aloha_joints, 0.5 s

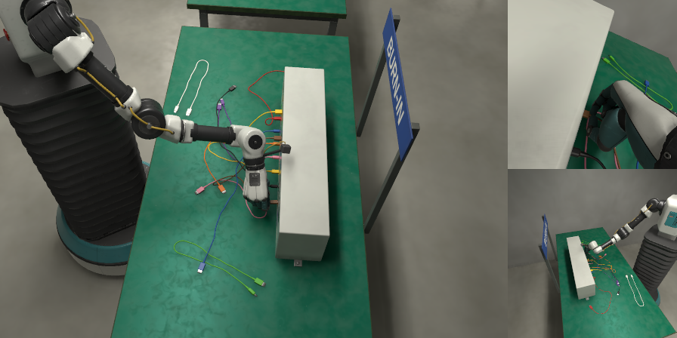R joints 24 27 45 -16 -75 125, 413 -615 39, 24 -17 -96, -59 -81 0, 0, tips 15 39 106, 19 51 108, 7 44 66, -10 42 58, -22 41 53. Torso joints 439. Base. Camera -27 -1264 1344, 29 50 -82, 88 -47 3
[0.421, 0.471, 0.792, -0.288, -1.301, 2.174, 0.00, 0.015, 0.039, 0.106, 0.019, 0.051, 0.108, 0.007, 0.044, 0.066, -0.010, 0.042, 0.058, -0.022, 0.041, 0.053, 0.439, 0.000, 0.000, 0.000]

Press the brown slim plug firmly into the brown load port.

[0.400, 0.470, 0.829, -0.283, -1.317, 2.174, 0.00, 0.020, 0.058, 0.093, 0.023, 0.034, 0.093, 0.007, 0.045, 0.066, -0.010, 0.042, 0.058, -0.022, 0.041, 0.053, 0.439, 0.000, 0.000, 0.000]
